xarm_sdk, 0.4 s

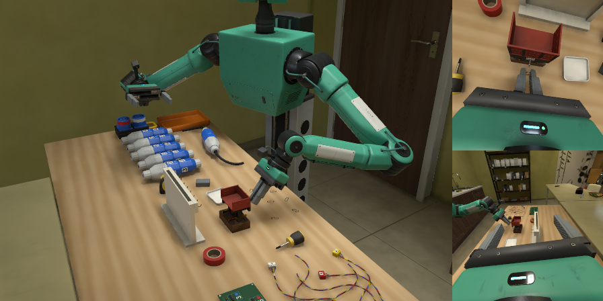R 545 -79 304, 28 96 -7, 96 -26 13, 110. L 495 333 67, 56 -23 -79, -36 -93 1, 9. Camera 1388 1104 814, -64 -63 -44, -70 72 -3
right.set_servo_cartesian([544.8, -79.2, 304.2, 118.9, -81.5, 135.3])
right.set_gripper_position(850)
left.set_servo_cartesian([495.0, 332.7, 66.7, 179.2, -37.3, -20.6])
left.set_gripper_position(70)

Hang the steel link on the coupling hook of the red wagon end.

right.set_servo_cartesian([544.6, -79.3, 304.4, 118.4, -81.5, 135.8])
left.set_servo_cartesian([508.6, 326.3, 64.5, 179.2, -37.4, -20.7])
left.set_gripper_position(54)
